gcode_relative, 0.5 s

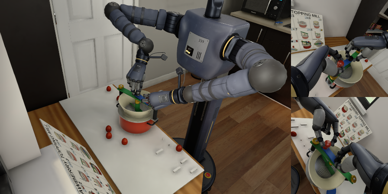R 401 -70 214, 0 0 -100, 86 50 0, 16, tips 16 31 124, 24 61 125, 6 63 125, -10 42 56, -22 42 51. L 392 8 224, -18 -78 -60, -98 22 0, 20, tips 15 -28 124, 24 -61 126, 6 -65 125, -10 -43 56, -22 -42 51. Camera 925 634 827, -51 -63 -59, -80 59 6

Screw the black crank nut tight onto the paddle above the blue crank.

T1 G91 G1 X0.4 Y0.6 Z0.9 A0.4 B-0.1 C-52.2 S1.6
T2 G91 G1 X0.0 Y0.0 Z0.0 A0.0 B0.0 C0.0 S4.6
